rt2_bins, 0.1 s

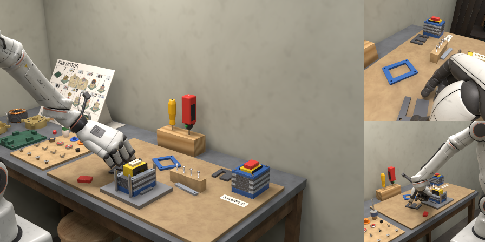R 578 23 854, 50 8 -86, 14 -99 -1, 25, tips 21 34 176, 22 100 178, 9 62 105, -14 57 93, -30 56 84. Base. Camera -415 -1049 1496, 73 59 -33, 62 -78 -2

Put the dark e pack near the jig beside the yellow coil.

0 128 129 129 128 127 98 235 128 130 128 128 126 128 128 128 128 128 128 128 128 128 128 128 128 128
